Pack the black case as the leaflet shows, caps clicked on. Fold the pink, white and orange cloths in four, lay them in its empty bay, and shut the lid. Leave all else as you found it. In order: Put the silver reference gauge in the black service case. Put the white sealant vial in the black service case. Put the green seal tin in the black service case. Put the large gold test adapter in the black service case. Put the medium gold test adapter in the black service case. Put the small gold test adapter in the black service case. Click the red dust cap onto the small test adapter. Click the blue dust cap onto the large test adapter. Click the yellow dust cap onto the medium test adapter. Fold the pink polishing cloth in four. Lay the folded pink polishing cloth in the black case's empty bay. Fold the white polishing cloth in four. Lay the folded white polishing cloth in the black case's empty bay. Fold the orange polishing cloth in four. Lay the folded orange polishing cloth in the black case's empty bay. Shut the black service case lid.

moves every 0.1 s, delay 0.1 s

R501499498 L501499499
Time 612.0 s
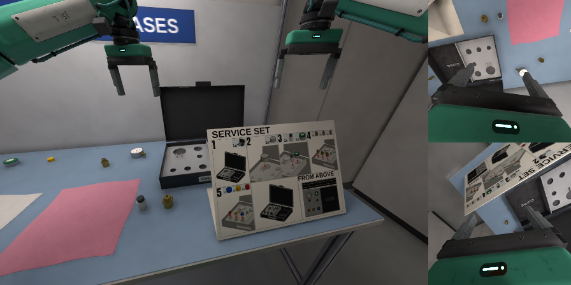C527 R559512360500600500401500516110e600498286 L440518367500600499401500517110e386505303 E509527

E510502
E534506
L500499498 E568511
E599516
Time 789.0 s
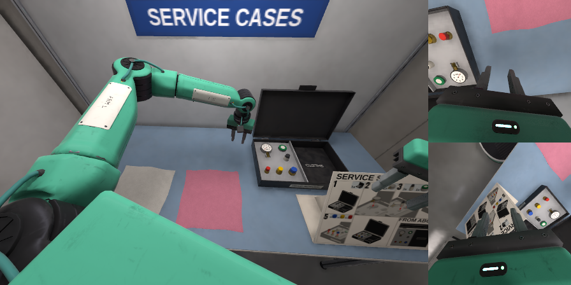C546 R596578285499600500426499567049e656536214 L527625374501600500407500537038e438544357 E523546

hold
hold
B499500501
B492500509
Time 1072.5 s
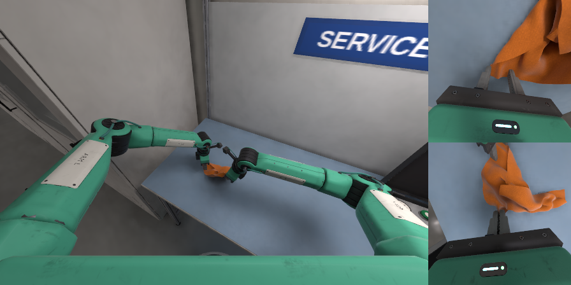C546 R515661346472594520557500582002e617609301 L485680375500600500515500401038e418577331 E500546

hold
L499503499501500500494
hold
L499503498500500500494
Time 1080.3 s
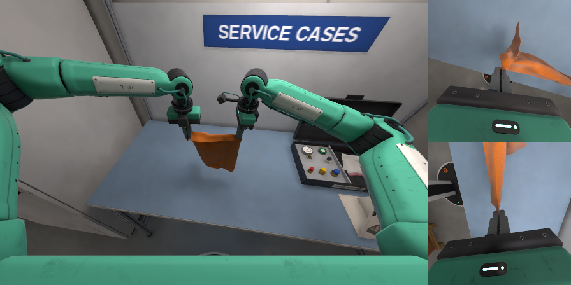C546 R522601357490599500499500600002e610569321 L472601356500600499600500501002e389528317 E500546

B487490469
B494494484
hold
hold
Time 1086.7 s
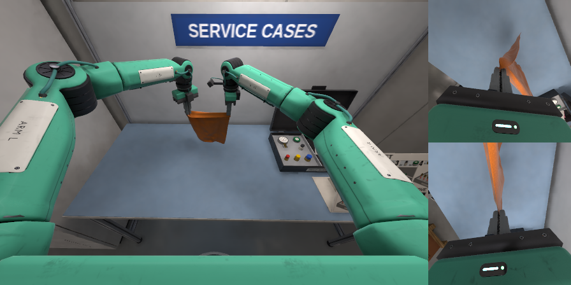C546 R516607405500600500501500600002e576562333 L466607405501600500577499564003e412538328 E500546

L499499498500500501500
hold
hold
R502500499
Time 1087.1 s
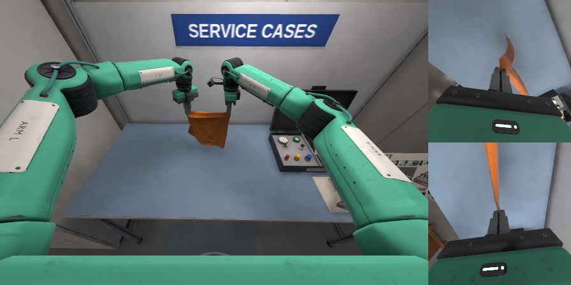C546 R516607405499600500501500600002e576562333 L466607406500600500577500564003e412538329 E500546

hold
hold
hold
hold
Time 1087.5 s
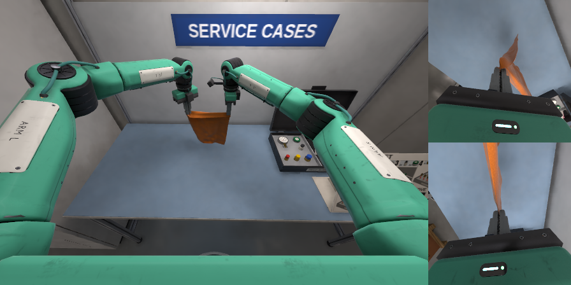C546 R516607405499600500501500600002e576562333 L466607406500600500577500564003e413538329 E500546

hold
hold
hold
hold
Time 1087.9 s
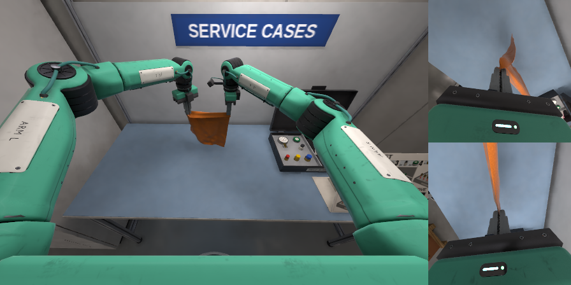C546 R516607405499600500501500600002e576562333 L466607406500600500577500564003e412538329 E500546

hold
R502501496 L499501496
R503504493 L500503493
R504508488 L500507488
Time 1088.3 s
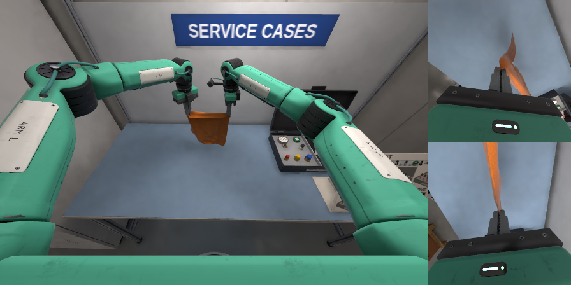C546 R516607405499600500500500600002e576563333 L466608405500600500577500564003e412538328 E500546

R504512483 L501511483
R504515479500500499500 L501514479
R505516476 L501515476
R505515474 L501515474
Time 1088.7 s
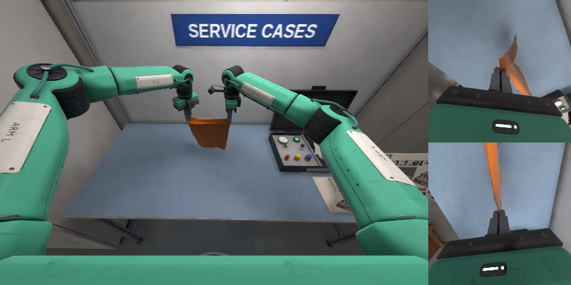C546 R517614396500600501500499600002e584568331 L467614397500600500577500564003e406539327 E500546

R505514474 L501514473
R505513472 L502512473
R504510471 L502510472
R504509471 L502509471
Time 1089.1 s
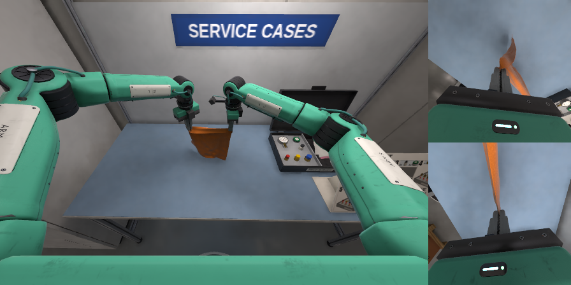C546 R518620385500600501500499600002e593572328 L468620386500600500577500564003e400539325 E500546

R504509471 L502509470
R504510471 L502509471
R505511471 L501510472
R505512472 L502512472e496499498
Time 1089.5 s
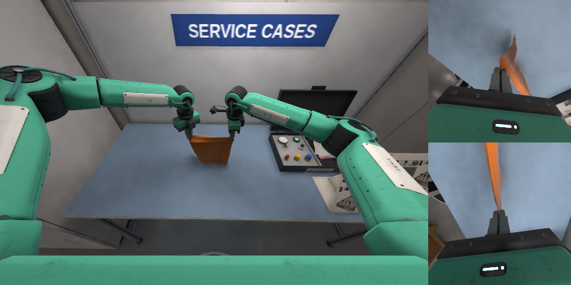C546 R520624374500600501500499600002e600576325 L469624374500600500577500564003e396538323 E500546

R505513473 L502513473500501500500
R505515474 L503514474500502500500
R504515474 L502515474500503501500
R505516475 L502516475500503501500
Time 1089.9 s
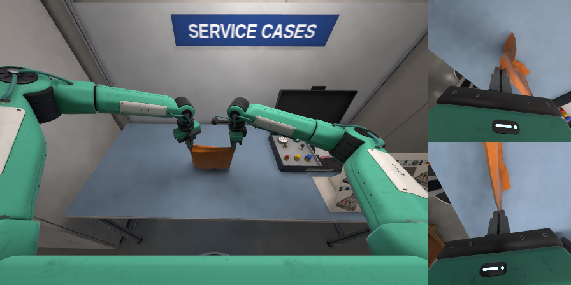C546 R521630364500600500500500600002e604579323 L470630364500600500578500562003e394538323 E500546

R505517475 L503516474500503500500
R505517475 L503517474500503500500
R504517474 L502517475
R504517475 L502517476500502500500
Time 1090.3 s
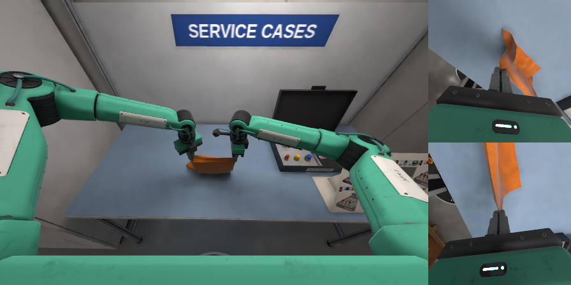C546 R522637354500600500500500600002e608583319 L472637354500600500581500559003e394541323 E500546

R505518476 L502517476500503500500
R504518477 L502519476500504501500
R504519477 L503520477500505501500e505509504
R504520477 L502520478500506500500e507509504
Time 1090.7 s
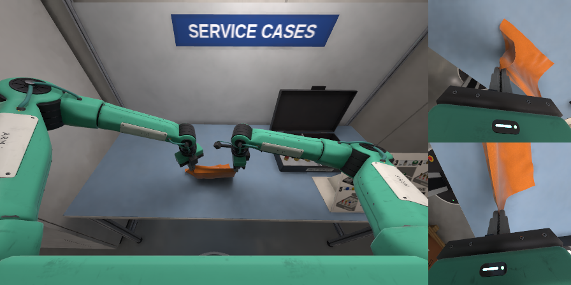C546 R524646344500600500501500600002e612589315 L473647344500600500584500554003e395545324 E500546

R504521478 L502520478500507500500
R504521479 L502520478500507500500
R503521479 L501521479500506500500
R504521479 L502521479500506500500
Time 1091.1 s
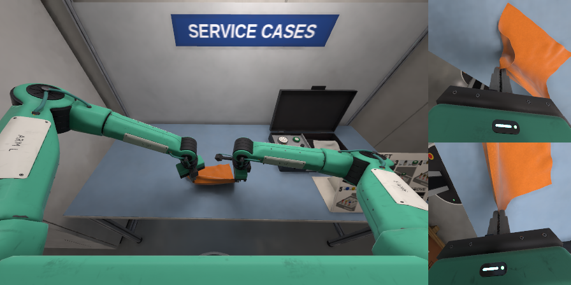C546 R525656335500600500500500600002e615594311 L474656335500600500589500546002e396550325 E500546

R504522479 L502521479500507500500
R503522480 L501523480500508500500
R503523482e501507495 L501523482500510500500e500528500
R503524483e502513491 L501524483500512500500e500529500
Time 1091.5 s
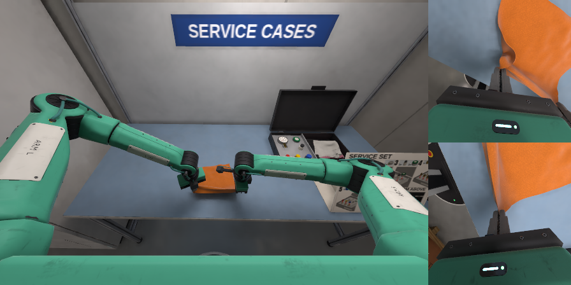C546 R526666328500600500501500600002e616598308 L475666328500600500594500535002e397559326 E500546

R503524484 L501524484500512500500
R503521486 L501522485500511501500
R503518488 L501518488500510500500e502519499
R502513491 L501513492500507500500e497519497
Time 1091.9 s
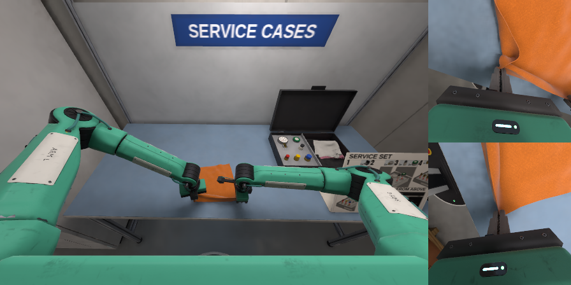C546 R528676322500600500501500600002e617604304 L476676322500600500598500518002e399568327 E500546

R501507495 L500508494500504500500e497515497
R500503497 L499503497e498508498
hold
hold
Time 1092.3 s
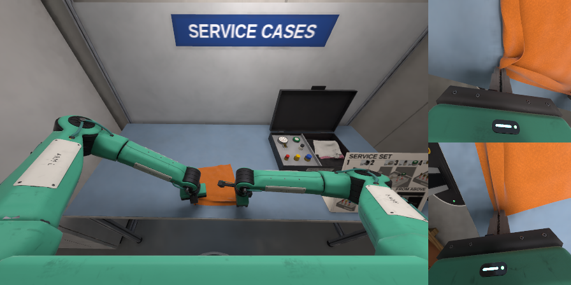C546 R528678321500600500501500600002e617605303 L476678321500600500599500515002e399572326 E500546

hold
hold
hold
hold
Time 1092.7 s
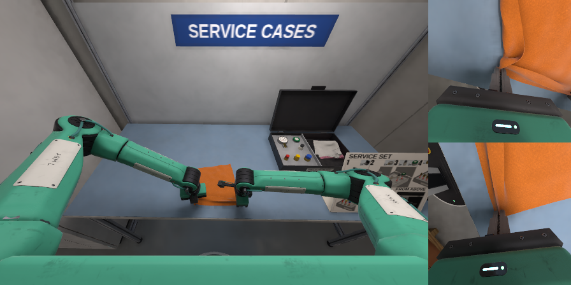C546 R528678321500600500501500600002e617605303 L476678321500600500599500515002e398572326 E500546

hold
hold
hold
hold
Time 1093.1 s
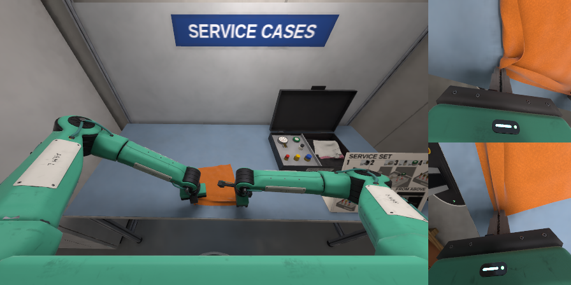C546 R528678321500600500501500600002e617605303 L476678321500600500599500515002e398572326 E500546

R501500499 L499500499
L499501499
hold
R500500499 L500501499
L500501499
L499501499
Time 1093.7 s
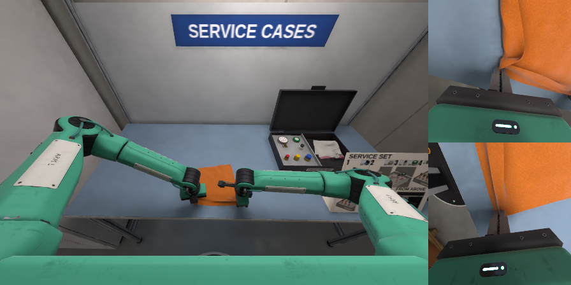C546 R528678321500600500501500600002e617605303 L476679321500600500599500515002e398572326 E500546

hold
R500500500
hold
R500500499
R500500498500500499514 L499500499500500500514
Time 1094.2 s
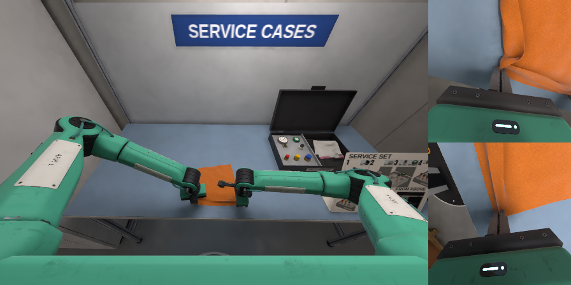C546 R528679321500600500501500600002e617605303 L476679321500600500599500515002e398572326 E500546

R500499498500500499505 L498499499500500500506
R500499498500500500507 L497498499500500501507
R500500497 L497498498
R500500496500500500510 L497500498500500500507
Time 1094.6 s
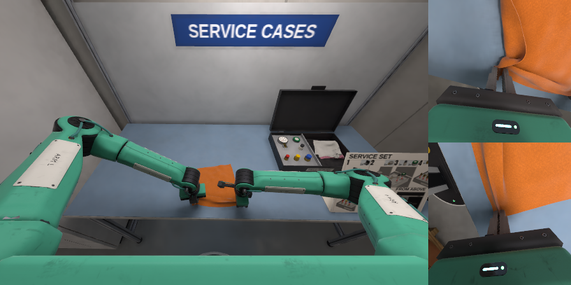C546 R528679320500600500501500600009e617605303 L475678321499600500599501515012e398572325 E500546

R500499496 L496501498
R499499497501500500505 L496501498500500500506
R499500497 L497501498
R500500497500500500504 L497501499500500500506
